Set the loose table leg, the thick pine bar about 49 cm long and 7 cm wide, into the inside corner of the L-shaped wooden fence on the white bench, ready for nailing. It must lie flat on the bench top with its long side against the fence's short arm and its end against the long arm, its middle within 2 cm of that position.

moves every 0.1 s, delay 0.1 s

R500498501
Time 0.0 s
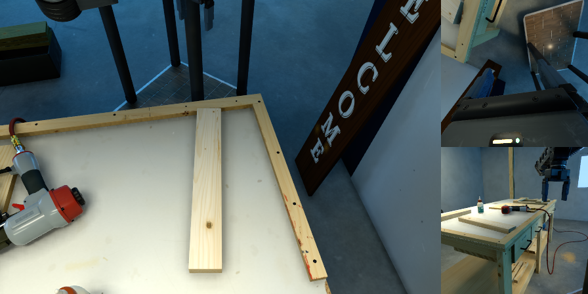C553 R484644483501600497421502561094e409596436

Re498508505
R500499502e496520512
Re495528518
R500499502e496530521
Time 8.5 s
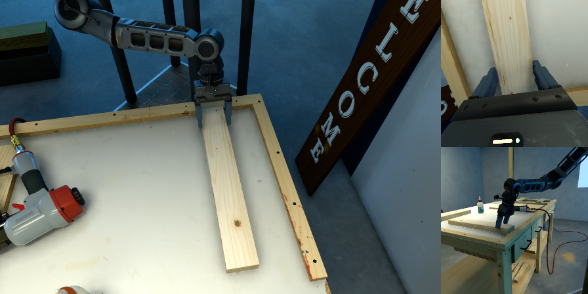C553 R499683413506594468401500483074e409618455

hold
hold
R505497502
R511497504500499499500e508493494
R519497506e514487490
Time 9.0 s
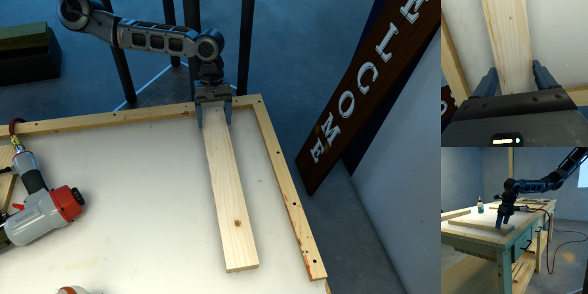C553 R500683413505594468401500483074e410620457

R526496507500497499500e521482487
R531496508500496500500e527477486
R534496508e531475488
R531496508e530480494
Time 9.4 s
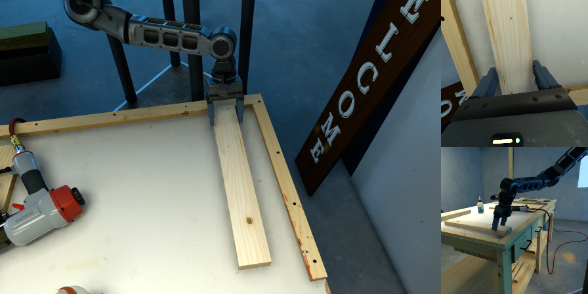C553 R508683415506595468401500483075e419613453

R525496507
R519497506
R513497505
R507497503
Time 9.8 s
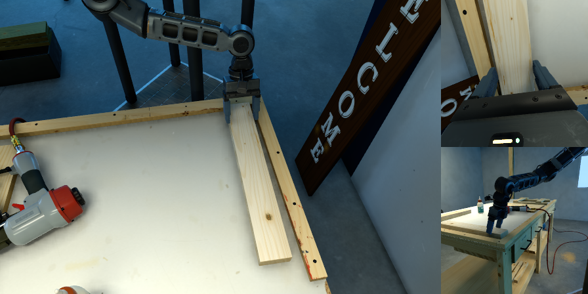C553 R520682417505595468402500483075e431606452

R502497502
hold
hold
hold
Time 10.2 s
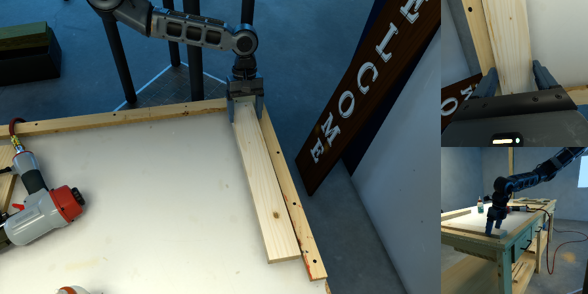C553 R522682418506595468402500481074e432606453

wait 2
R500497500500498499500
hold
R500498501500499500500
hold
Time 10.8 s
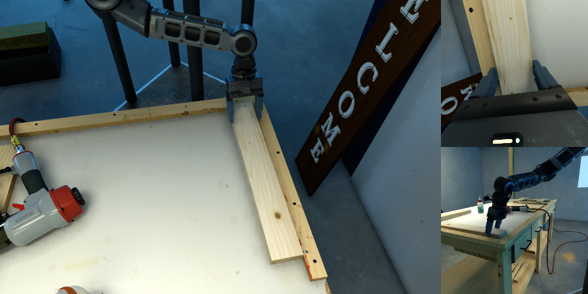C553 R522682418507595468402501480074e432606452

hold
Re499503503
R500497501e499509508
Re500513512
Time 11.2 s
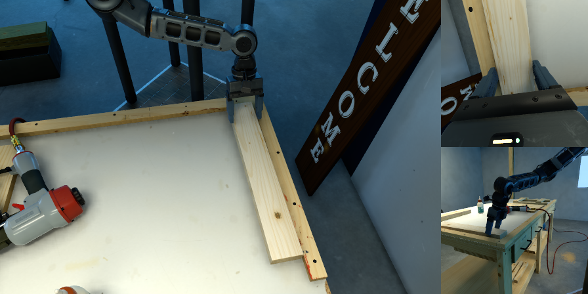C553 R522683418507595468402500480074e432607453

Re500515514
R500497502e500514515
Re502513515
hold
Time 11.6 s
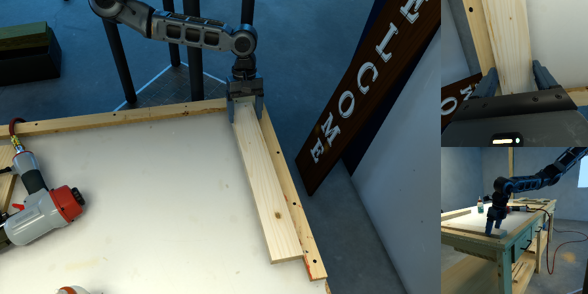C553 R522682418506595468402500480074e432612458

hold
R500497501
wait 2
R501498502
R503499503500500499500
R504500504
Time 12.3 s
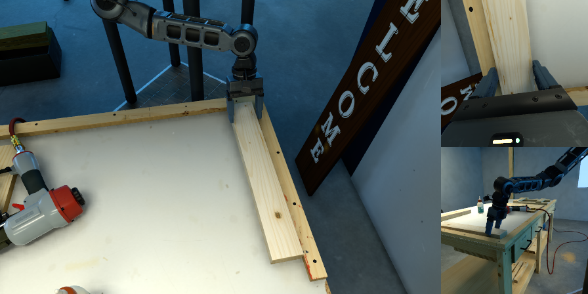C553 R522683418506595468402500480074e433614461

R504500505e504496498
R504500505e504494496
R503499506e502496496
R503499508e500498497
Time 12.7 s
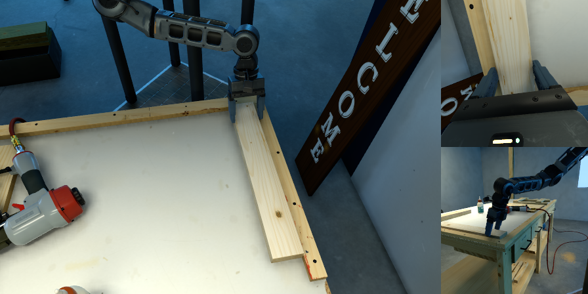C553 R523683419506595468402500481074e434612460

R502499509e499499496
R502499510e499499496
R502499509501499499500
hold
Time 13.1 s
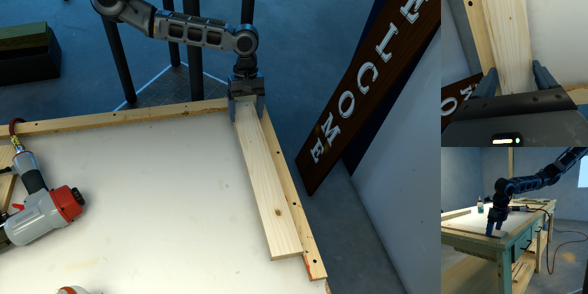C553 R523684420506594467402500481074e433612459

hold
R503499507501499500520
R502499506e501497497
Re500495495
R501498505
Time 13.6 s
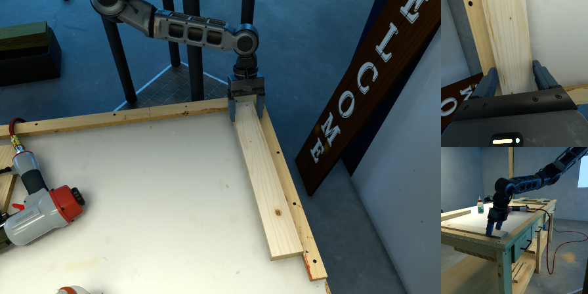C553 R523684420506594467402500481074e433611458

R501498503e499495496
R498497499e498493493
R497493501e496494492
R496488505e493495491
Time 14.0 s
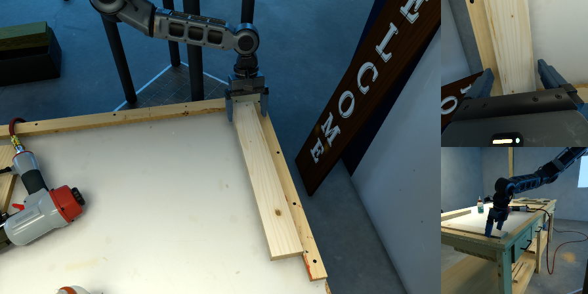C553 R524683421506595468402500481094e433609456

R491482508e486492485
R484476510e479493483
R473474514e468501486
R464474516
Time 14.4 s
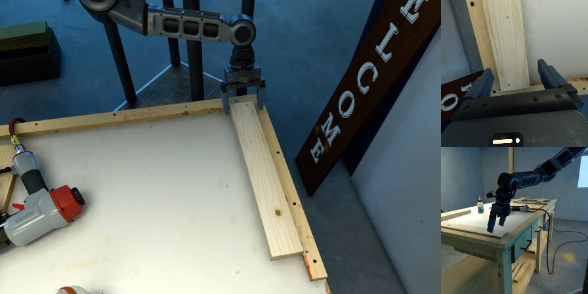C553 R521678422507594468402500480094e427606450

R459477514e457503487
R458480511e459496485
R462484508e463497489
R468487506e470501495
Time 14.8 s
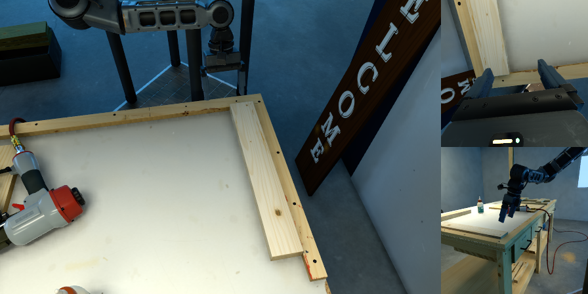C553 R504668428507594468402501480094e410607445

R477491505e478502498
R485494503
R492496502
hold
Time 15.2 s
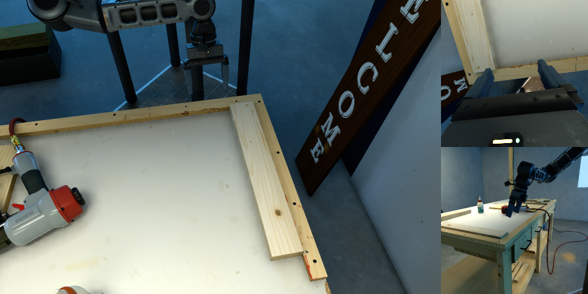C553 R494664430507594468402500480094e400608444

hold
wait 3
R501498501
hold
hold
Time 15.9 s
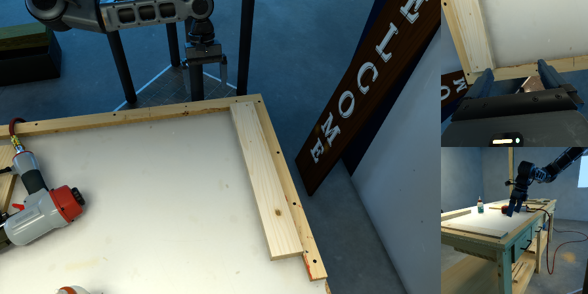C553 R493664430506595468402500480094e400608443

hold
hold
hold
hold
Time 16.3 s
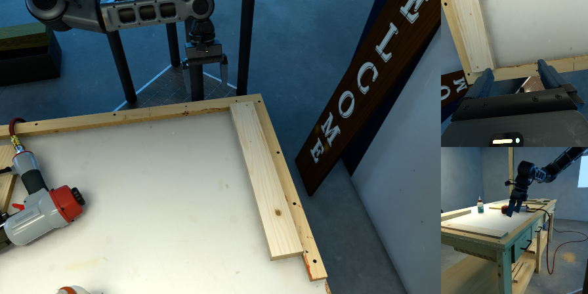C553 R494664430507595468402500480094e400608443

hold
hold
hold
hold
